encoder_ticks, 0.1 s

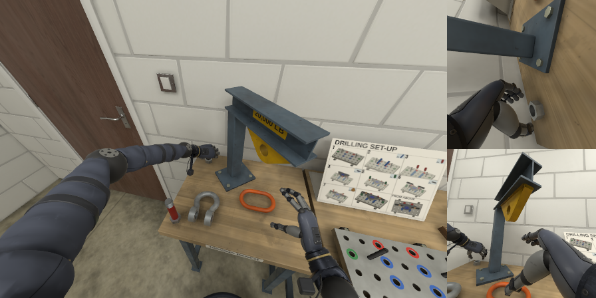R joints -36 21 -6 138 -16 -5 60, 400 -149 183, 71 54 -46, 65 -24 72, 96, tips 15 -12 123, 21 106 124, 4 106 125, -13 107 122, -28 104 102. L joints 79 24 -116 51 -35 12 76, 759 156 53, 63 14 -76, -21 98 0, 60, tips 15 -9 124, 21 -84 125, 4 -84 125, -12 -85 122, -28 -86 109. Torso joints 744. Base. Camera 134 8 646, 76 7 -64, 10 -100 0
1642,2283,1978,3615,1866,1987,2734,96,15,-12,123,21,106,124,4,106,125,-13,107,122,-28,104,102,2952,2316,731,2632,1653,2180,2916,60,15,-9,124,21,-84,125,4,-84,125,-12,-85,122,-28,-86,109,744,0,0,2048

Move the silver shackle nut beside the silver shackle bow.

1643,2283,1978,3614,1866,1987,2734,96,15,-12,123,21,106,124,4,106,125,-13,107,122,-28,104,102,2904,2295,785,2571,1651,2198,2867,50,15,-14,124,21,-79,125,4,-79,125,-12,-80,122,-28,-83,109,744,0,0,2048
